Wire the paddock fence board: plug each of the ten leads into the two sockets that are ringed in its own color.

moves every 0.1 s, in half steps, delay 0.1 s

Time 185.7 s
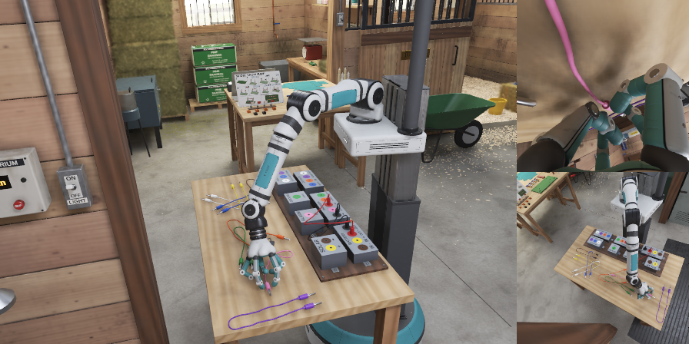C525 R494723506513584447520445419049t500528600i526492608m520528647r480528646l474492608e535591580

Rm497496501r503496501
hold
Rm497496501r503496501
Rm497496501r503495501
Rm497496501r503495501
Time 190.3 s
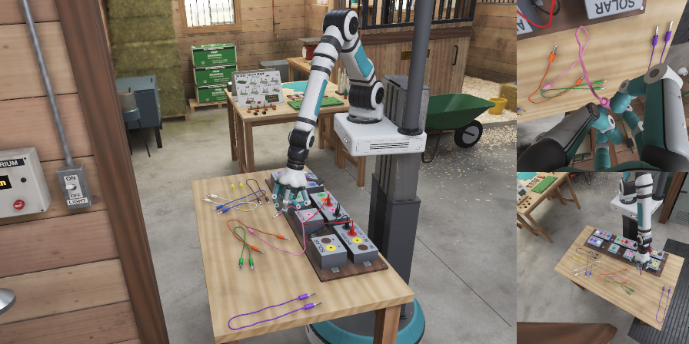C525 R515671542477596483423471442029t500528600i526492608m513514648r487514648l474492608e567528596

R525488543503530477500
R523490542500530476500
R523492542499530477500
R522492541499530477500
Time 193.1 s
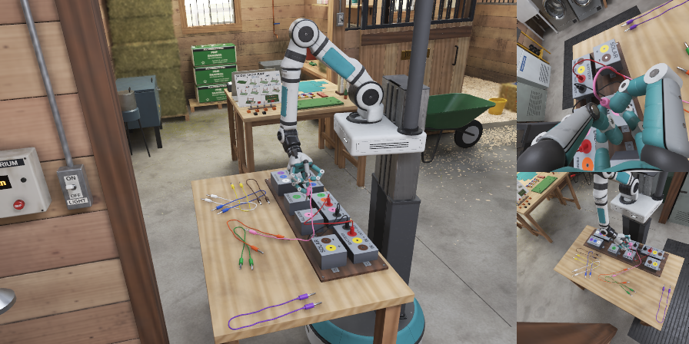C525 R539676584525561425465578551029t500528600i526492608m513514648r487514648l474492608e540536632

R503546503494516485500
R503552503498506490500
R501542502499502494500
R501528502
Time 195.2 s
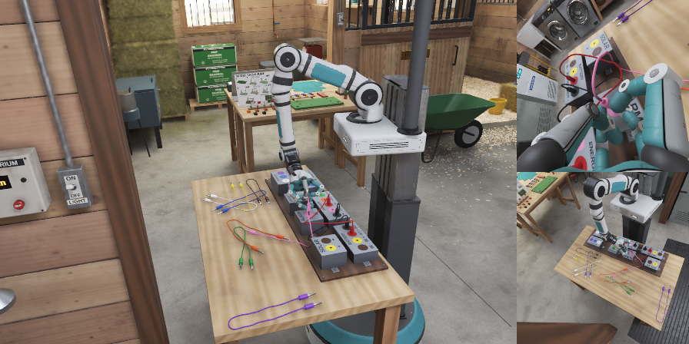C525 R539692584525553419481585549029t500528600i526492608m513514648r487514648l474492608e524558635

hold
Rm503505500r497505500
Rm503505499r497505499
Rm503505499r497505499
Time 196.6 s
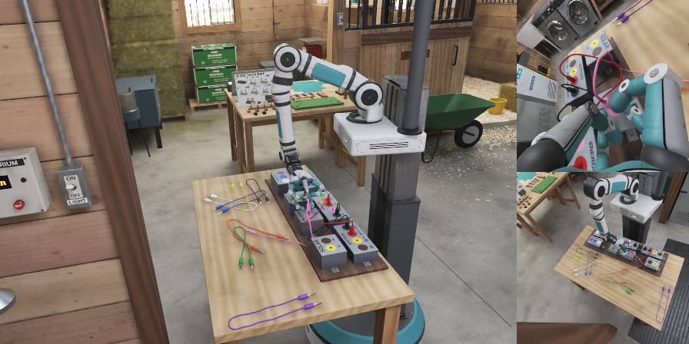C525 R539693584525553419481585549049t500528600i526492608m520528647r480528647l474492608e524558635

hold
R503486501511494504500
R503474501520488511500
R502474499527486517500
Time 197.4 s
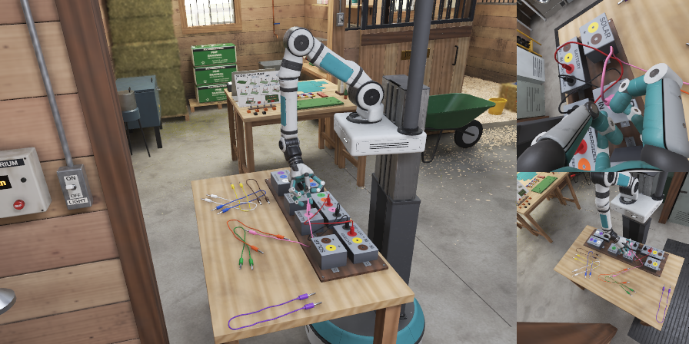C525 R539688584525574437464567565049t500528600i526492608m520528647r480528647l474492608e536541625

R502486499529484518500
R502486499529484518500
R504486498529486518500
R504486498531486517500
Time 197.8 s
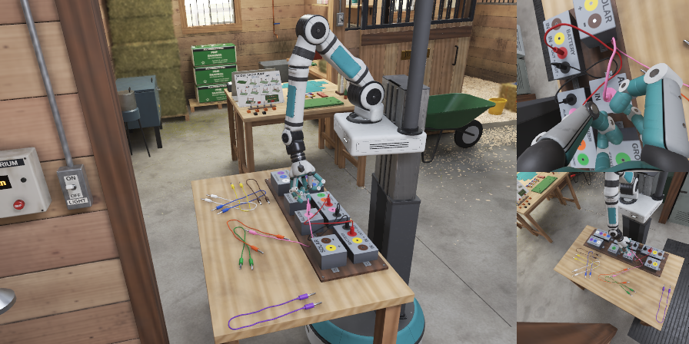C525 R539686584520589458448546572049t500528600i526492608m520528647r480528647l474492608e548531618

R504488500531484515500
R502488499526486515500
R500488500524488516500
R503490501522490515500
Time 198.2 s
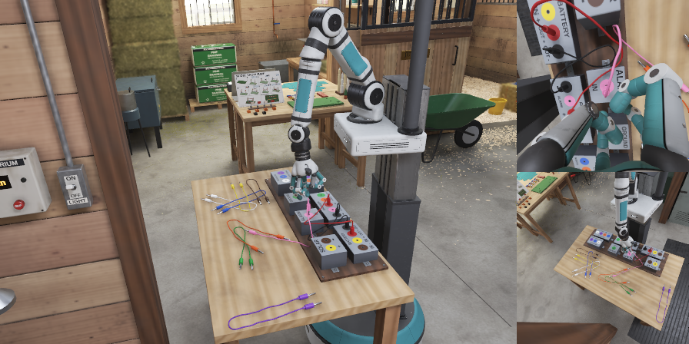C525 R539683584510598483435520573049t500528600i526492608m520528647r480528647l474492608e561524610

R503492501518492512500
R502494499517492510500
R500494500517492510500
R501494502
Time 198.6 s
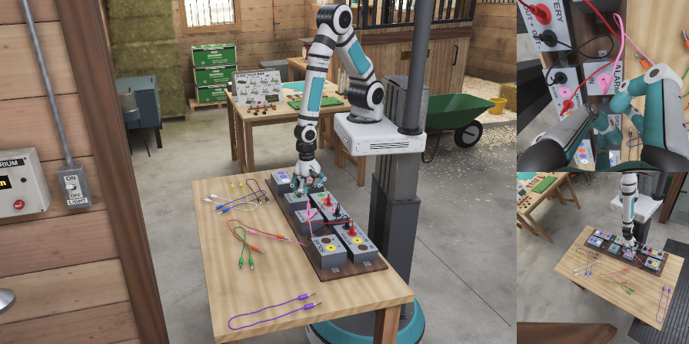C525 R539682584503600496429505570049t500528600i526492608m520528647r480528647l474492608e565523607

hold
hold
hold
Rt500496511m498497500r502497500
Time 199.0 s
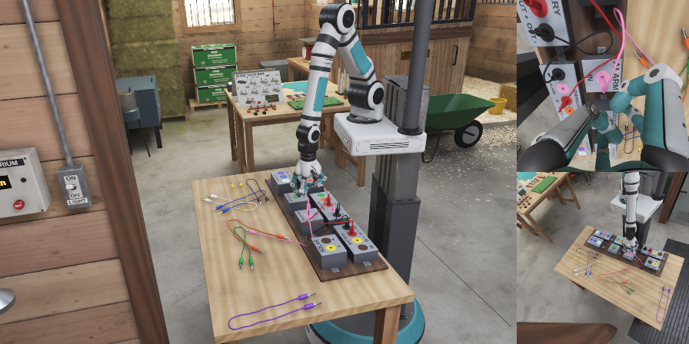C525 R539681584501600500428500569049t500528600i526492608m520528647r480528647l474492608e566523606

Rt500483530
Rt500477534
Rt500482519
Rt500482511
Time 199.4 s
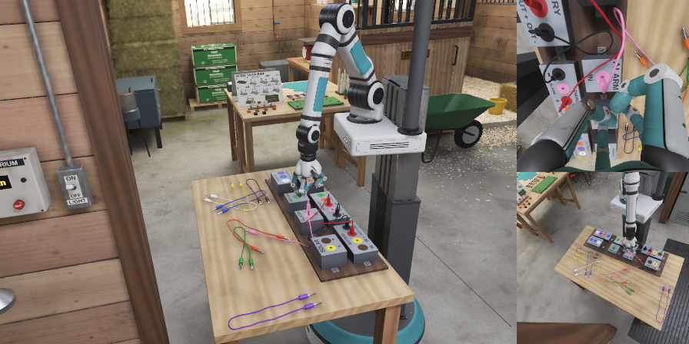C525 R539681584501600500428500569033t500511630i526492608m518525647r482525647l474492608e566523606

Rt500481508
Rt500480509
Rt500479508
Rt500480506
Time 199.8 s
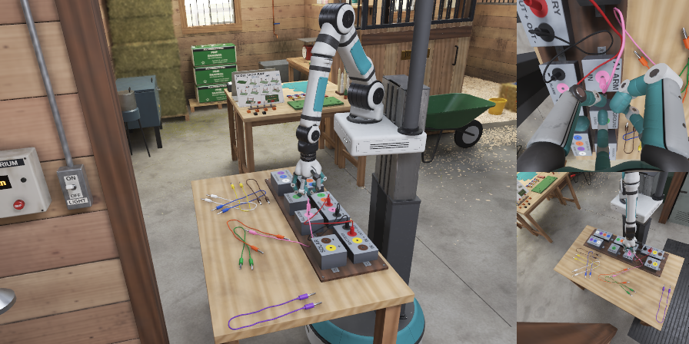C525 R539681584501600500428500569032t500489640i526492608m518525647r482525647l474492608e566523606

Rt500488501
Rt500495499
Rt500498499
R501504502t500495503
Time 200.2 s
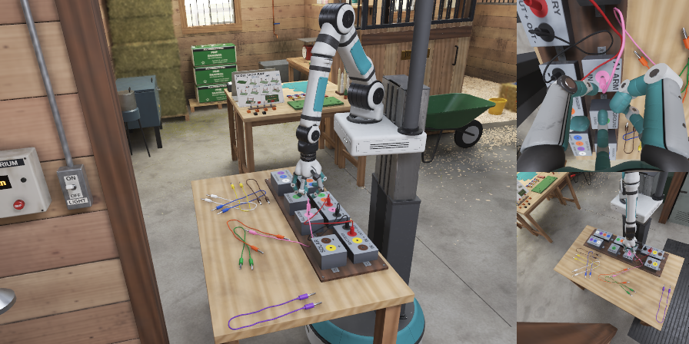C525 R539681584501600500428500569042t500475643i526492608m518525647r482525647l474492608e566523606

R502524504501498502500
R503542503
R503542501500500500500
R501530502
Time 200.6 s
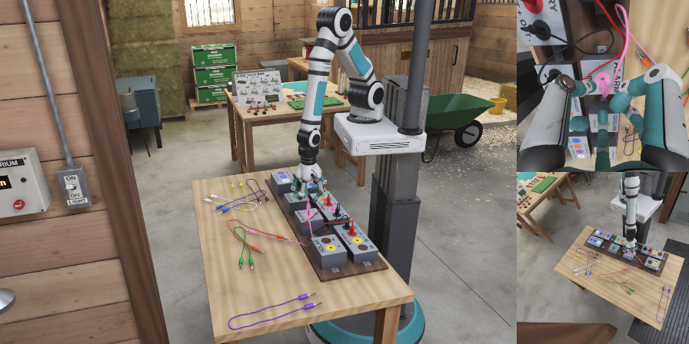C525 R539688584500600501427500569045t500470646i526492608m518525647r482525647l474492608e561528602

R502514504
hold
hold
hold
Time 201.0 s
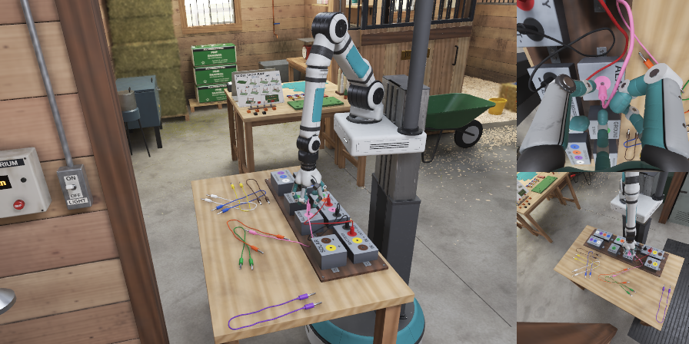C525 R539691584500600500427500569045t500470646i526492608m518525647r482525647l474492608e559530600

Rt500510500m494492500r506492500
Rt500512502m495493501r505493501
Rt500512502m495493501r505493501
Rt500513500m495493500r505493500
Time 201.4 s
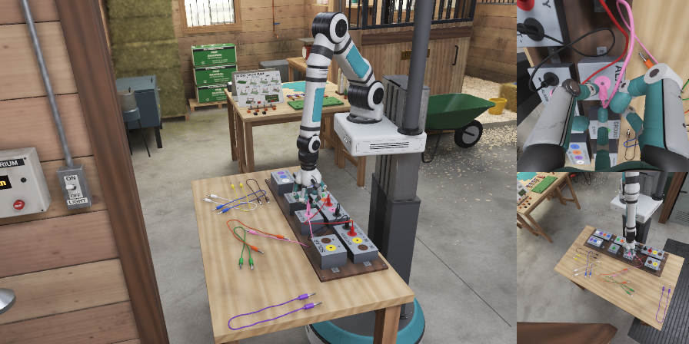C525 R539691584500600500427500569028t500480648i526492608m514519648r486519648l474492608e559530600

Rm495493500r505493500
Rm494492499r506492499
R501500502t500505498m493491497r507491497
Rt500506497m493490496r507490496
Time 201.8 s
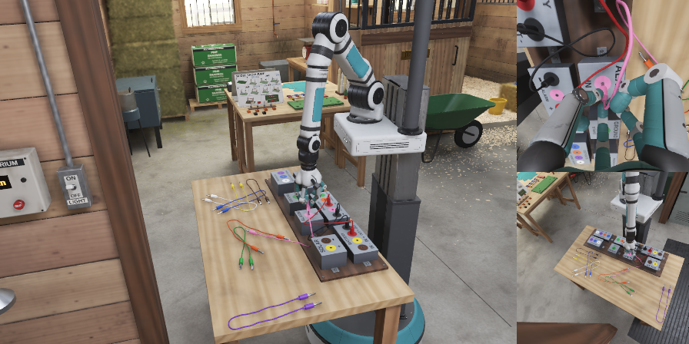C525 R539691584500600500427500569012t500488648i526492608m509512648r491512648l474492608e559530600

Rt500507496m492490495
Rt500507495m492489494r505494497
Rt500507495m491488492r506493495
Rm490487490r509491493
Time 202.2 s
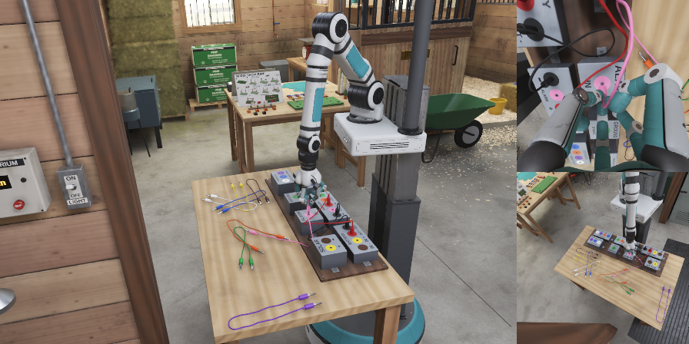C525 R539691584500600500427500569002t500490646i526492608m505506646r495505646l474492608e559530600

Rm488486488r511489491
R503504501t500508496r513489489
R503508501
R502514504
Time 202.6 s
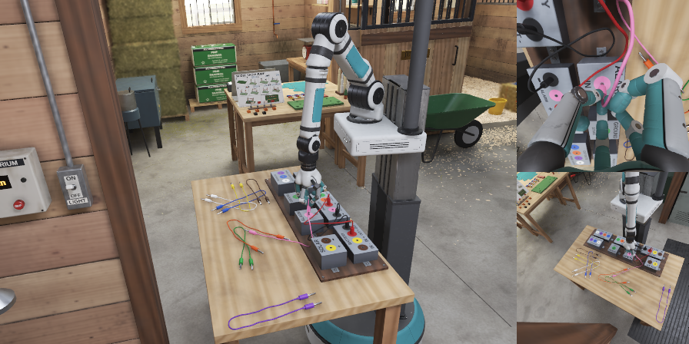C525 R539691584500600500427500569000t500488647i526492608m505505646r496504645l474492608e559530600

R502518504
R503520501
R503524501t500502500m496499498r502500499
R501526502t500504499m494498496r504500498
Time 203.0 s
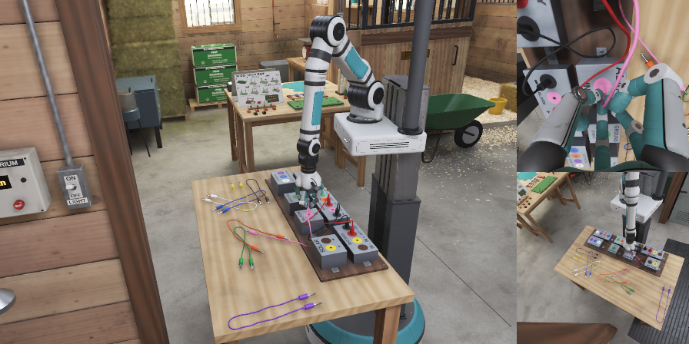C525 R539695584500600500427500569000t500488647i526492608m505505646r496504645l474492608e556533598

R501524502t500506499m492497494r505499497
R503522501t500507498m490496493r508498496
R501524502t500508498m488493491r509497495
R499514503t500507497m486491491r511494494
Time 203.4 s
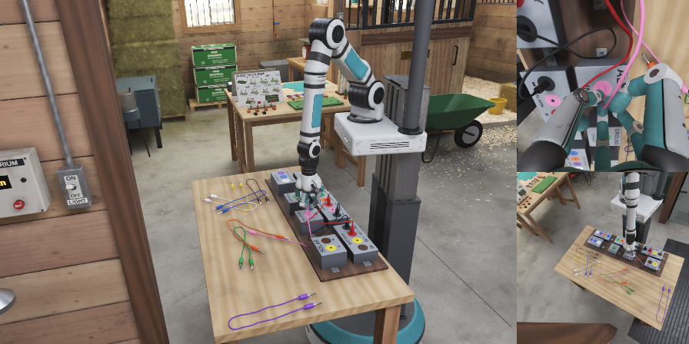C525 R539696584500600500427500569001t500490647i526492608m505507645r495506645l474492608e555534597

R499504503
R500498504
R500496504t500499498m496493497r504495497
R499496503t500499497m498495498r503497498
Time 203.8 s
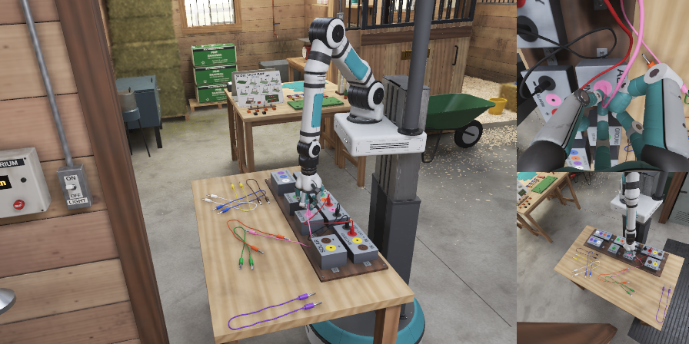C525 R539696584500600500427500569001t500490648i526492608m504507646r495506646l474492608e556533598

Rt500500496m498496498r502498498
Rt500503496
Rt500506497r503498498
Rt500497499m505508501r496508501
Rt500489497
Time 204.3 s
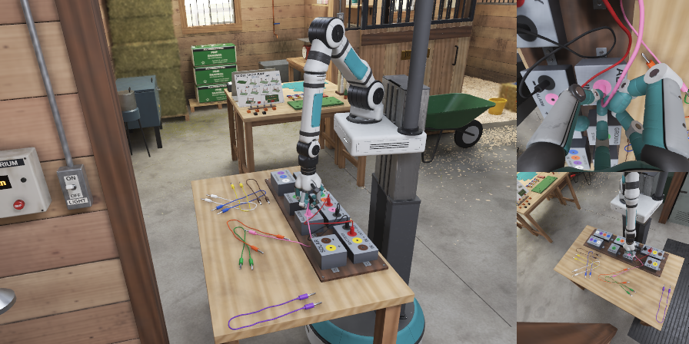C525 R539695584500600501427500569002t500488645i526492608m505506646r495505645l474492608e556533598

Rr496508501
Rt500485500m505507500r495507500
Rt500489503m505507500r495507500
Rt500493504m505507500r495507500
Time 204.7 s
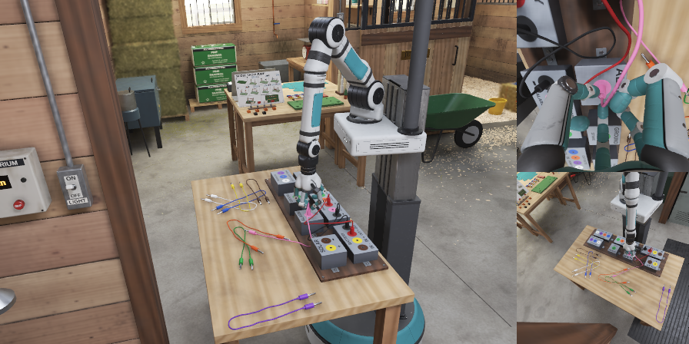C525 R539695584500600500427500569021t500476642i526492608m510513647r491513646l474492608e556533598

Rm506508500r493509501
Rm505507500r494508501
hold
hold
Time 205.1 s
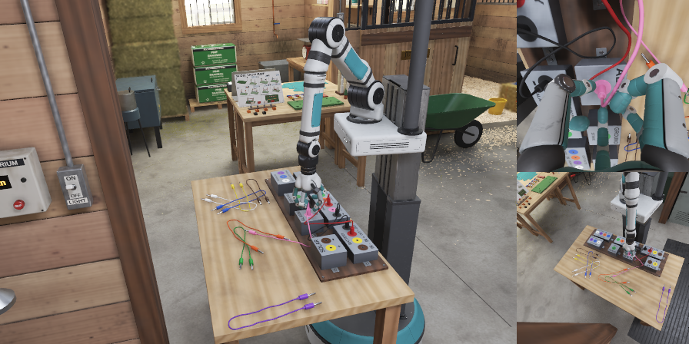C525 R539695584500600500427500569041t500469646i526492608m516522646r484522646l474492608e556533598

R503456503
R501414502501500502500
R501398502505498507500
R496402502509496511500
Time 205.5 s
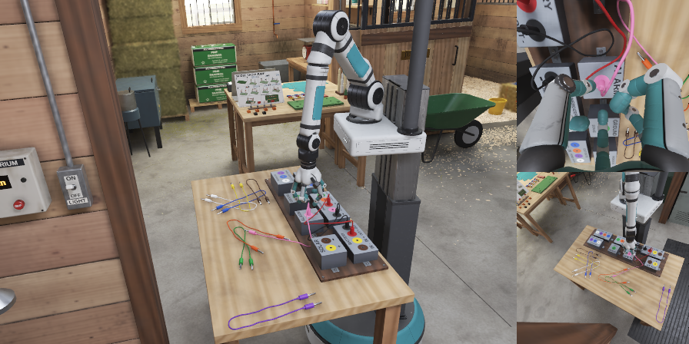C525 R539686584500600501427499569045t500469646i526492608m518524647r482525646l474492608e563526603

R475412498512494512500
R449426494513494514500
R425452493513496514500
R410478493513496514500
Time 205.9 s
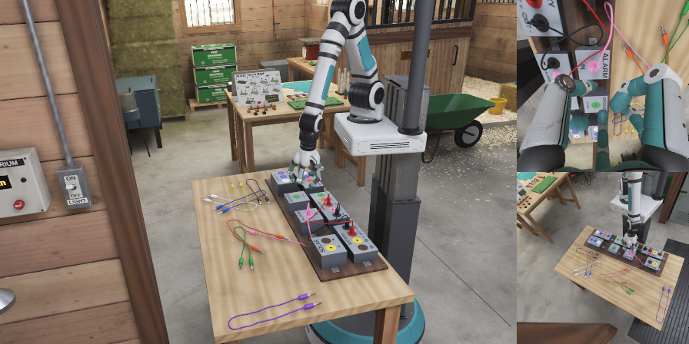C525 R531666583488599509425485565045t500469646i526492608m518524647r482525647l474492608e576517612

R405504493512494517500
R407522492512494517500
R414540492512494517500
R421552493512494517500
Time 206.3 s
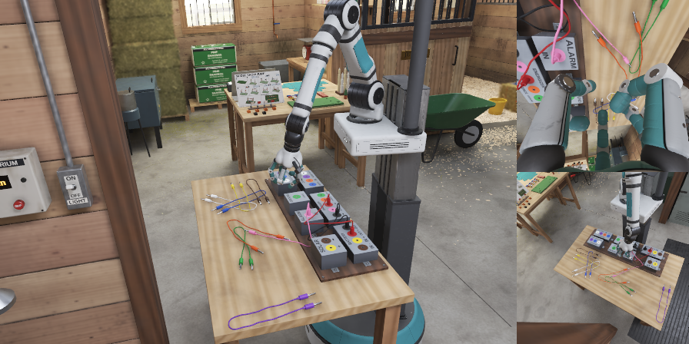C525 R512667581479596516425473561045t500469646i526492608m518524647r482525647l474492608e569521608

R430562493511494515500
R437570495511494515500
R446580495512494517500
R456586495512494517500
